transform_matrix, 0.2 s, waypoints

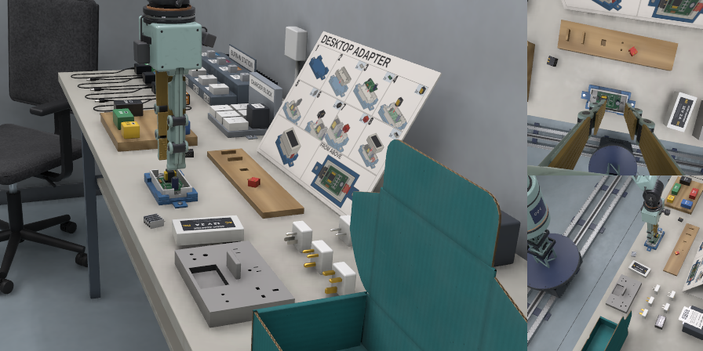R 803 130 88, 1 0 -100, 5 -100 0, 46. Camera 493 -1105 525, 35 87 -35, 93 -36 4
matrix: 0.999 0.048 0.009 0.803 0.048 -0.999 0.000 0.130 0.009 0.000 -1.000 0.088; gripper: 0.046

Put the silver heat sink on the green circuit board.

matrix: 0.992 0.126 0.000 0.793 0.126 -0.992 0.001 0.072 0.000 -0.001 -1.000 0.095
